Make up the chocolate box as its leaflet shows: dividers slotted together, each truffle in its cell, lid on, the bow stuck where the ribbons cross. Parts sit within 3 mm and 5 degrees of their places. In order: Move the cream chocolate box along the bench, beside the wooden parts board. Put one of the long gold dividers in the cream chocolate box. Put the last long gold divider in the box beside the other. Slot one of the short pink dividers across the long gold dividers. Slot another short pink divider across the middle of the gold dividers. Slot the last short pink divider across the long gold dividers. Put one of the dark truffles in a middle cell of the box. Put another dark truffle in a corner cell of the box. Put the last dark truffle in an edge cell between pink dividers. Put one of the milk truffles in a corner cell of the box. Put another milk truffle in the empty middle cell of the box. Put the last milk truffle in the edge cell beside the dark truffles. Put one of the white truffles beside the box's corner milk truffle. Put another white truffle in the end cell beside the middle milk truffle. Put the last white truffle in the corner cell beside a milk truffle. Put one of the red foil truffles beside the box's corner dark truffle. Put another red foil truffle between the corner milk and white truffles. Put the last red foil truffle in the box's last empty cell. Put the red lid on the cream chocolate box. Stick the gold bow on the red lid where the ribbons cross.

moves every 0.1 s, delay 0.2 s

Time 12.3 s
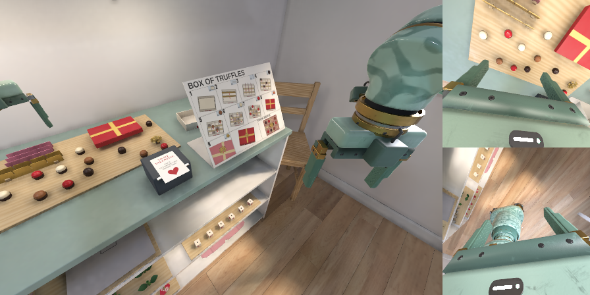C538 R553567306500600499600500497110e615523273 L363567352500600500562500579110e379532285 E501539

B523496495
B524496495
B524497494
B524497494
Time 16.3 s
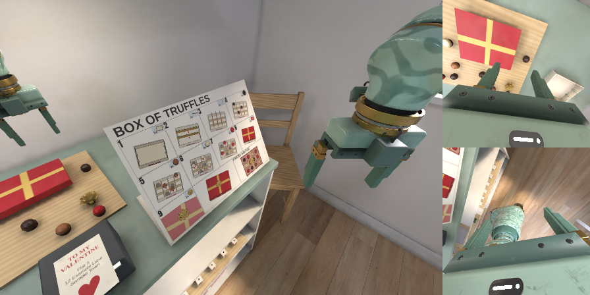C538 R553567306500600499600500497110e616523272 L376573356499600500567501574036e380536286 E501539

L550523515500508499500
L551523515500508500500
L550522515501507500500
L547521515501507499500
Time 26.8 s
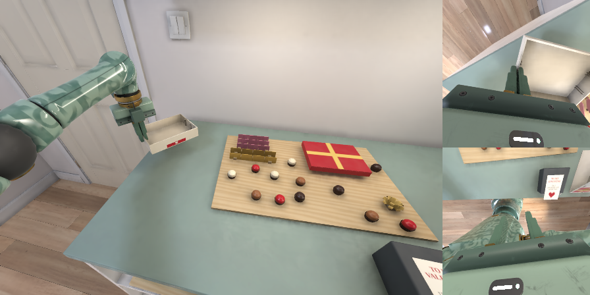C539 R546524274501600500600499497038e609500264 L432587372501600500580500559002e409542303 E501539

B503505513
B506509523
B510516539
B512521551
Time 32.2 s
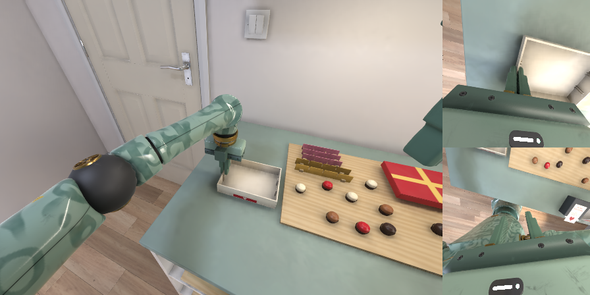C539 R536524284500600500598500519038e601500288 L487606351500600500597500474002e443555294 E488540

E396506
E427505
hold
hold
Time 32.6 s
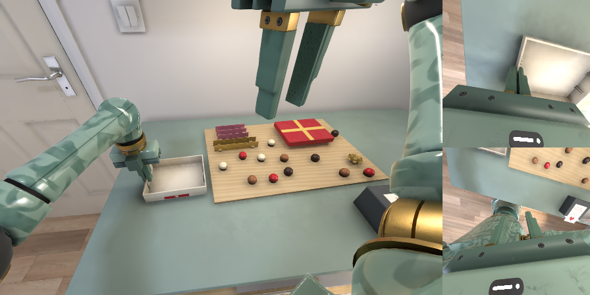C541 R506524298500600500577500564038e561499332 L431605332500600500597500524002e420554261 E459541

hold
hold
hold
hold
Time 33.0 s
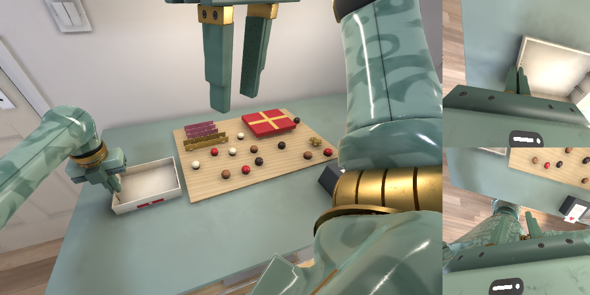C541 R500524299500600500570500571038e552499338 L422605326500600500594500533002e418554254 E454542

hold
R500499499500500500478 L500500499500500500536
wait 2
R501500500
R500503504500503500500 L500494499
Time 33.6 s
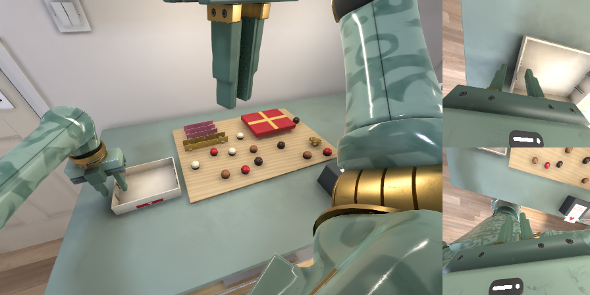C541 R500523299500600500570500571016e552499338 L422606326500600500594500533038e418554254 E454542

R498509510500508500500 L500486499
R495518520500516500500 L497478495
R493528532500525500500 L493473488
R491534539500530500500 L485474476
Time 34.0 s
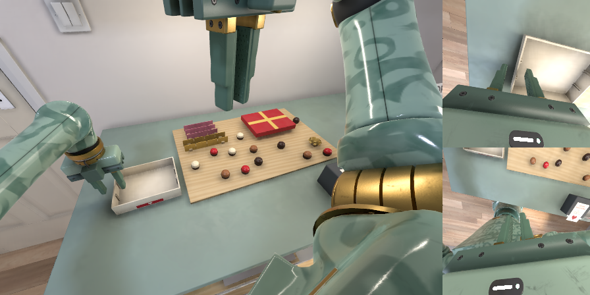C541 R499528304500600500579500561016e554503340 L421600325500600500594500533038e416552253 E454542

R491536542500531501500 L476481462500501500500
R490537542501532501500 L469488453
R490536541501532500500 L469494451
R491536543501533500500 L469496450
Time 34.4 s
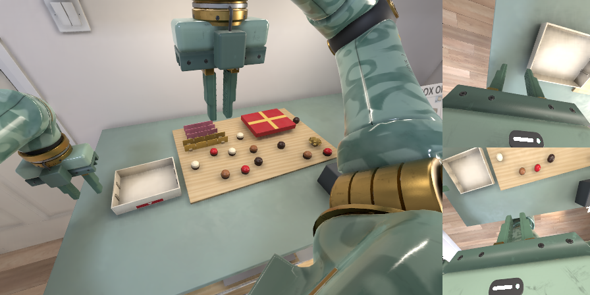C541 R495544322500600499598500519016e559514344 L412592311500600501595500532038e399550240 E454542

R491536543500532501500 L469497450
R490536542500532501500 L469496450
R490537543501533500500 L469496450
R490536542501532500500 L472497456
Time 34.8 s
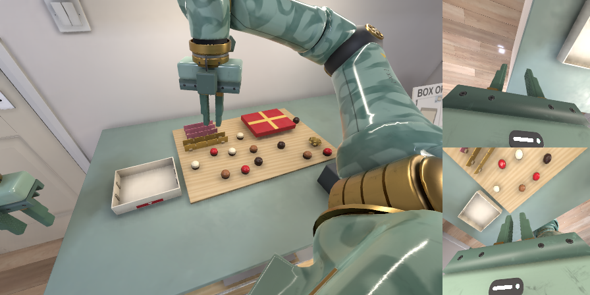C541 R491561341500600499595499470016e561524347 L397590289500600501595500532038e385550219 E454542

R491537542501532501500 L476498462
R491537543501532501500 L483498471
R491536543501532501500 L489499481
R491534539501529501500 L494499490
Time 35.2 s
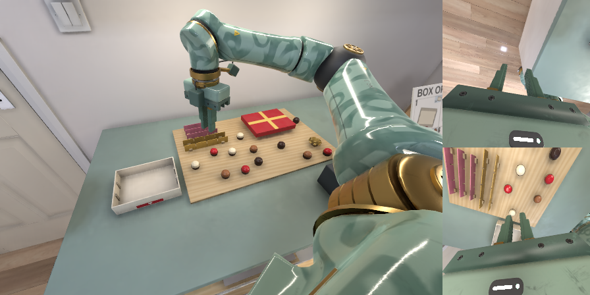C541 R488578359501600499570499428016e559532349 L387589273500600501595500532038e380550203 E454542

R492530533501526501500 L498499496
R494524524501520500500
R496517514501512500500
R498509506501506501500
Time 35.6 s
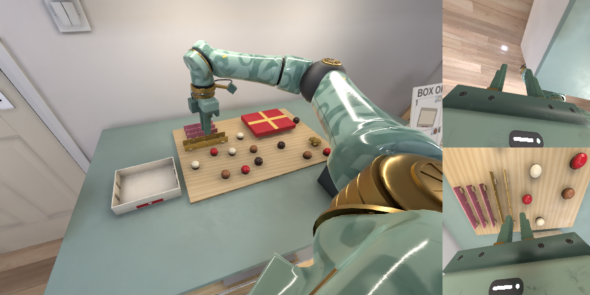C541 R485591374501600499537499407016e553538350 L385588271500600500595500532038e379550201 E454542

hold
hold
R500499500
hold
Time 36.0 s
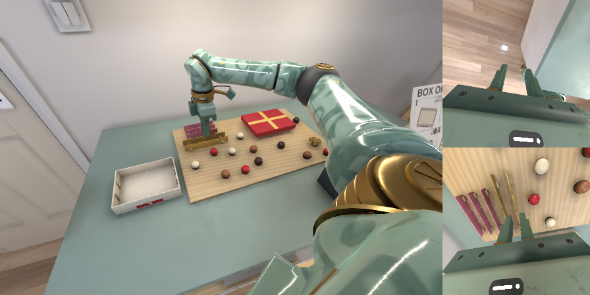C541 R485594375500600500532500405016e553540350 L385588271500600500595500532038e379550201 E454542

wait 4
R500499499
hold
hold
hold
R502507500
R503515500
R502520500
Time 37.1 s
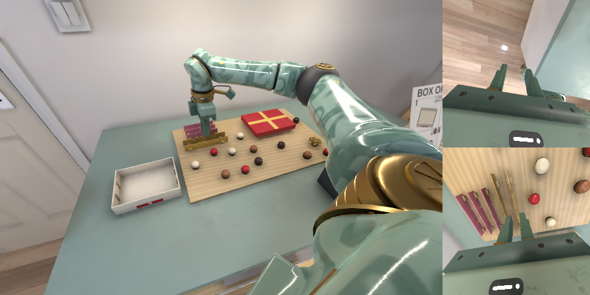C541 R485595375500600500532500405016e553540350 L385588271500600500595500532038e379550201 E454542

R501522500
R500518500
R500512499
R501505499
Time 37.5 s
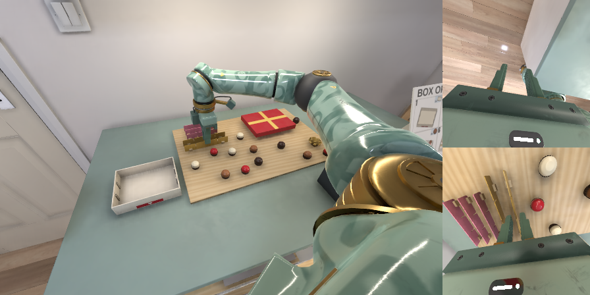C541 R485604375500600500532500405016e553544350 L385588271500600500595500532038e379550201 E454542

hold
hold
hold
R500500500500500500484
hold
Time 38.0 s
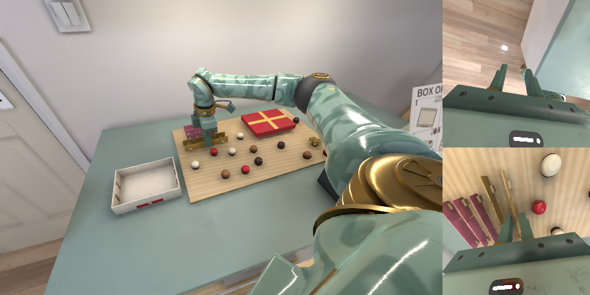C541 R485605375500600500532500405016e553545350 L385588271500600500595500532038e379550201 E454542

hold
hold
R500494499
R500484499
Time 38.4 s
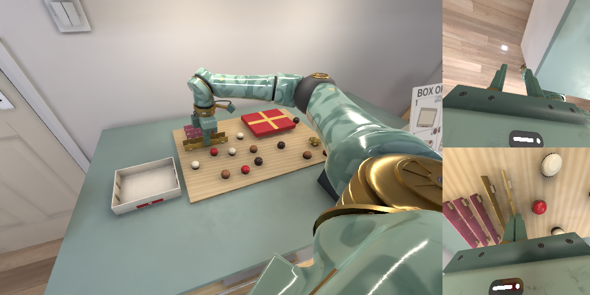C541 R485606375500600500532500405001e553545350 L385588271500600500595500532038e379550201 E454542

R495474494
R485469486
R472473475
R461483466
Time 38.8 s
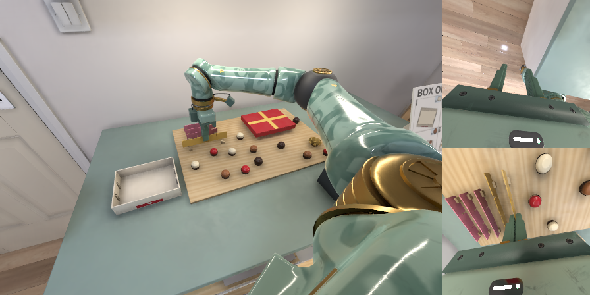C541 R482596373500600500532500405001e551541350 L385588271500600500595500532038e379550201 E454542

R455492461
R454497459
R453499458
R454500460
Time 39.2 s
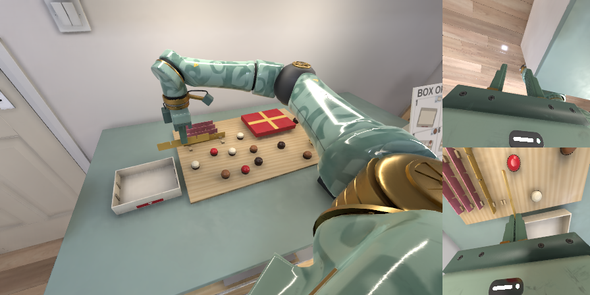C541 R463591357501600500532500405001e535539351 L385589271500600500595500532038e379550201 E454542

R456502462
R463505468
R473508476
R486509487
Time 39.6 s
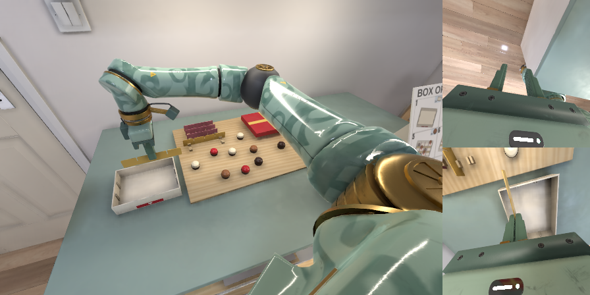C541 R444592341501600500532500405001e515540347 L385589271500600500595500532038e379550201 E454542

R495507495
hold
hold
R501500500500499500500
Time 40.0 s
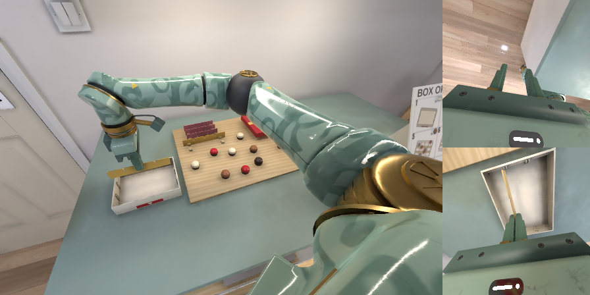C541 R439595337500600500532500405001e511542345 L385588271500600500595500532038e379550201 E454542

R501500500
hold
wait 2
R502499500
R504500501
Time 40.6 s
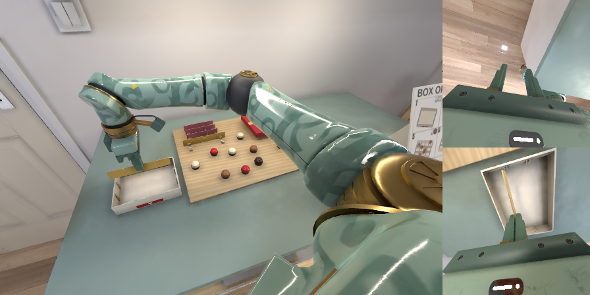C541 R439596338500600500533500406001e511542345 L385589271500600500595500532038e379550201 E454542

R505500501
R505501501
R503503501
R501505500
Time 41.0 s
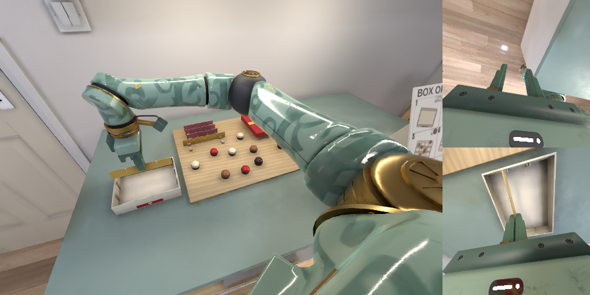C541 R441596338500600500533500406001e513542346 L385588271500600500595500532038e379550201 E454542

R500505500
R500505500
R501504499
R501503499
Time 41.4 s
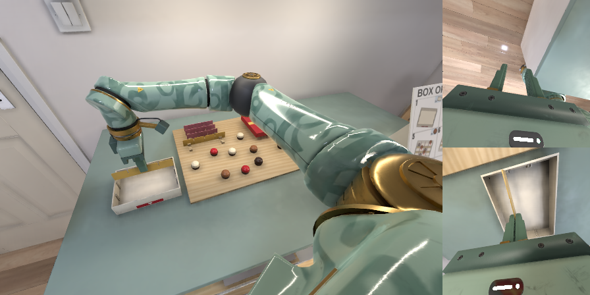C541 R441598338500600500533500406001e513543346 L385589271500600500595500532038e379550201 E454542

R501503500
R500503500
R500503500
R500504500500499500500
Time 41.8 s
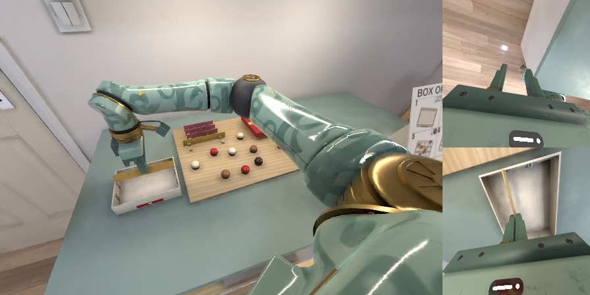C541 R441600338500600500533500406001e513544346 L385588271500600500595500532038e379550201 E454542

R501504500
R501505500
R500506500 L500500500
R500505500
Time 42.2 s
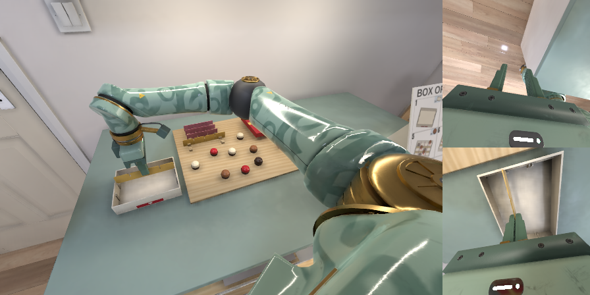C541 R441602338501600500534500406001e513545346 L385589271500600500595500532038e379550201 E454542

R500505499
R501505499
R501505500
R500505500
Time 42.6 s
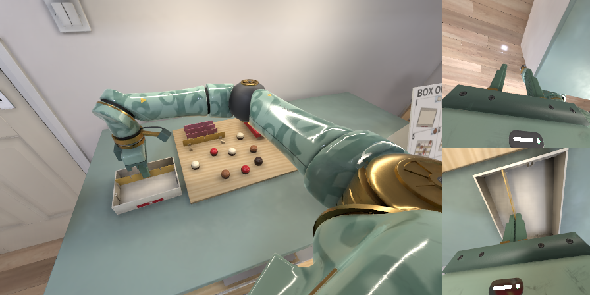C541 R441605338501600500534500406001e513547346 L385589271500600500595500532038e379550201 E454542

R500504500
R500503499
R501503500
R501503500
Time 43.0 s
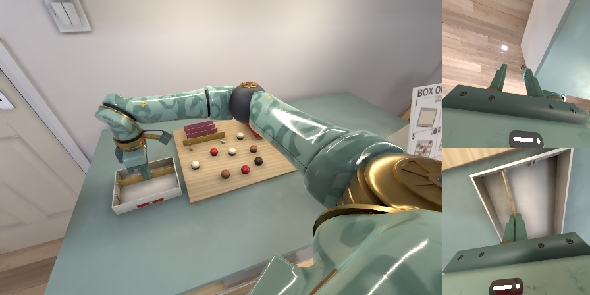C541 R441607338500600500534500406001e513548346 L385589271500600500595500532038e379550201 E454542

R501502500
R501503500
hold
hold
R500500500500500500500
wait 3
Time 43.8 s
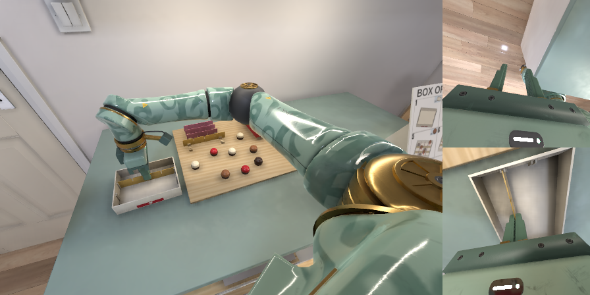C541 R441607338500600500534500406001e513548346 L385589271500600500595500532038e379550201 E454542

R501500500500500500515
hold
hold
hold
R500497499
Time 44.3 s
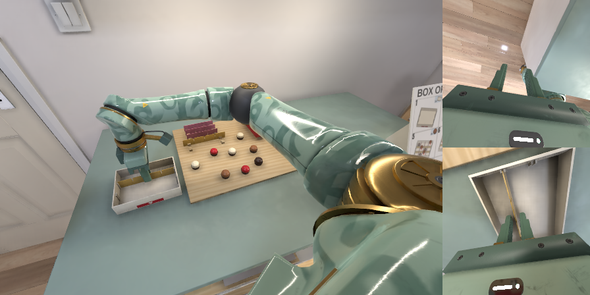C541 R441607338500600500534500406016e513548346 L385589271500600500595500532038e379550201 E454542

R500491499
R501484500
R504476503
R509472508
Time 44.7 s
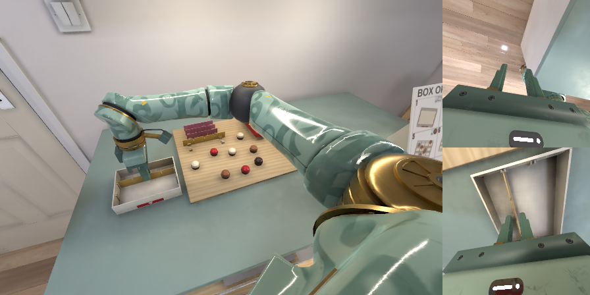C541 R441604338500600500534500406016e514546346 L385589271500600500595500532038e379550201 E454542

R520478521
R531486533500501499500
R536493540
R538497541500500500500
